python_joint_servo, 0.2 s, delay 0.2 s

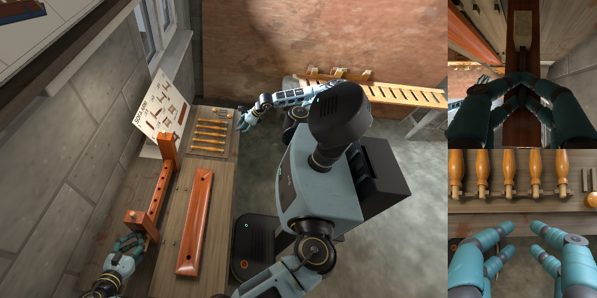R joints 84 139 -109 142 -109 46 -83, 270 -439 882, 45 0 -89, 0 -100 0, 19, tips 18 -18 131, 19 18 131, -19 17 131, -19 -17 131. L joints 69 40 -60 47 -55 89 2, 588 220 977, -2 -85 -53, 100 -1 -1, 0, tips 19 3 130, 19 -7 130, -19 -9 130, -19 9 130. Torso joints 680. Base. Camera 313 374 1742, 3 -60 -80, -99 -12 5
right.servo_j([1.462, 2.423, -1.902, 2.481, -1.900, 0.799, -1.453])
right.gripper.move(0.019)
right.move_thumb(0.018, -0.018, 0.131)
right.move_index(0.019, 0.018, 0.131)
right.move_middle(-0.019, 0.017, 0.131)
right.move_ring(-0.019, -0.017, 0.131)
left.servo_j([1.204, 0.701, -1.039, 0.818, -0.953, 1.558, 0.030])
left.gripper.move(0.000)
left.move_thumb(0.019, 0.003, 0.130)
left.move_index(0.019, -0.007, 0.130)
left.move_middle(-0.019, -0.009, 0.130)
left.move_ring(-0.019, 0.009, 0.130)
torso.move(0.680)
base.move(0.000, 0.000, 0.000)

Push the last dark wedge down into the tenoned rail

right.move_thumb(0.018, -0.018, 0.132)
right.move_ring(-0.019, -0.018, 0.131)
left.servo_j([1.187, 0.688, -1.042, 0.794, -0.956, 1.551, 0.001])
left.move_thumb(0.019, -0.016, 0.119)
left.move_index(0.019, 0.022, 0.112)
left.move_middle(-0.019, 0.019, 0.112)
left.move_ring(-0.019, -0.019, 0.112)
